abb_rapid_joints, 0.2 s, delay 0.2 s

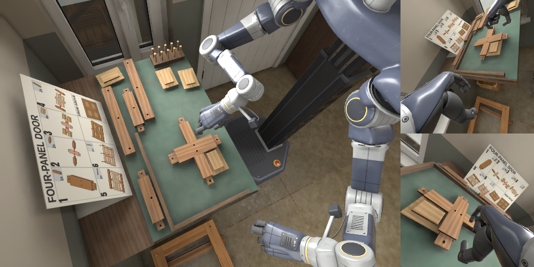R joints 16 47 -79 110 8 -100 71, 442 0 75, 9 0 -100, 100 -2 9, 30, tips 16 16 107, 16 79 108, 6 44 74, -10 41 65, -21 39 60. L joints 75 54 -48 91 77 -99 -45, 441 387 143, 0 0 -100, -71 71 0, 46, tips 15 -16 124, 24 -77 125, 6 -77 125, -10 -40 66, -22 -39 60. Torso joints 541. Base. Camera 662 259 825, -23 -32 -92, -90 42 8
T_ROB_R: MoveAbsJ [16.3,46.9,-79.5,109.5,7.7,-100.3,70.9], vmax, fine, tool0;
T_ROB_R: g_MoveTo 30.1;
T_ROB_R: Set_thumb [15.6,15.9,106.9];
T_ROB_R: Set_index [15.9,78.5,107.7];
T_ROB_R: Set_middle [6.2,43.5,74.1];
T_ROB_R: Set_ring [-9.7,40.7,65.3];
T_ROB_R: Set_little [-21.5,38.8,59.5];
T_ROB_L: MoveAbsJ [74.6,54.0,-47.8,90.8,76.6,-99.5,-45.4], vmax, fine, tool0;
T_ROB_L: g_MoveTo 46.1;
T_ROB_L: Set_thumb [14.8,-16.1,124.1];
T_ROB_L: Set_index [23.6,-77.2,125.2];
T_ROB_L: Set_middle [6.2,-77.2,125.3];
T_ROB_L: Set_ring [-9.8,-40.1,66.4];
T_ROB_L: Set_little [-21.6,-38.9,60.0];
Set_torso [541.4];
Set_base [0.0,0.0,0.0];

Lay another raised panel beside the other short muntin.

T_ROB_R: MoveAbsJ [41.9,43.4,-87.9,121.6,10.3,-97.2,61.6], vmax, fine, tool0;
T_ROB_R: g_MoveTo 30.2;
T_ROB_R: Set_thumb [15.5,15.8,106.9];
T_ROB_R: Set_index [15.6,78.6,107.5];
T_ROB_R: Set_middle [6.3,43.5,73.5];
T_ROB_R: Set_ring [-9.7,40.2,65.9];
T_ROB_R: Set_little [-21.4,39.2,59.4];
T_ROB_L: MoveAbsJ [74.5,54.1,-47.8,90.7,76.6,-99.5,-45.4], vmax, fine, tool0;
T_ROB_L: g_MoveTo 46.4;
T_ROB_L: Set_thumb [15.0,-15.8,124.0];
T_ROB_L: Set_index [23.4,-77.6,125.1];
T_ROB_L: Set_middle [6.2,-76.9,125.1];
T_ROB_L: Set_ring [-9.9,-40.1,66.5];
T_ROB_L: Set_little [-21.4,-39.0,60.1];
Set_base [0.0,0.1,0.0];
